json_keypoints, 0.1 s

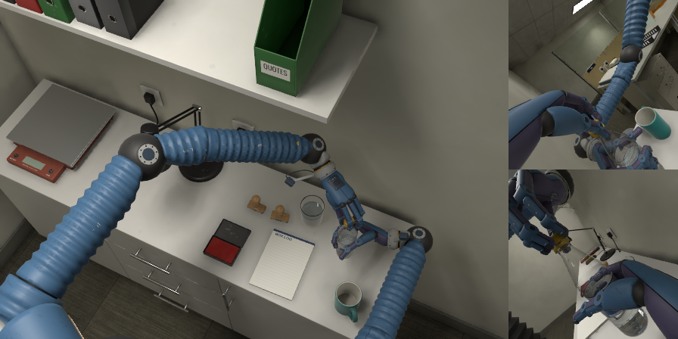R 725 -266 161, -82 57 -12, 57 82 -2, 30, tips 14 15 147, 24 65 141, 6 55 140, -10 68 136. L 761 -259 274, -16 -37 -91, 43 81 -40, 24, tips 22 -32 145, 24 -68 143, 5 -73 144, -11 -55 135. Camera 15 -432 1741, 46 28 -84, 45 -89 -5
{"right": {"points": [822.9, -333.6, 175.0, 710.5, -286.4, 161.5, 739.4, -245.0, 160.6], "thumb": [14.3, 14.5, 146.6], "index": [23.6, 64.6, 141.1], "middle": [5.9, 55.4, 140.3], "ring": [-9.9, 68.2, 136.4]}, "left": {"points": [779.7, -214.3, 383.5, 770.4, -241.5, 265.0, 751.5, -276.7, 282.6], "thumb": [22.2, -32.0, 145.0], "index": [23.9, -67.8, 142.7], "middle": [4.6, -73.4, 144.4], "ring": [-10.9, -54.9, 135.3]}}

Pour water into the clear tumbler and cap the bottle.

{"right": {"points": [823.2, -335.5, 176.2, 718.9, -275.8, 159.9, 740.7, -248.0, 160.5], "thumb": [15.7, 40.1, 145.7], "index": [20.9, 43.6, 135.4], "middle": [5.7, 49.2, 138.0], "ring": [-10.3, 66.7, 136.3]}, "left": {"points": [776.2, -212.8, 384.1, 770.8, -236.5, 263.5, 751.2, -282.2, 285.6], "thumb": [18.7, -20.5, 145.0], "index": [22.9, -73.8, 141.7], "middle": [5.2, -78.4, 142.9], "ring": [-10.4, -65.0, 135.8]}}
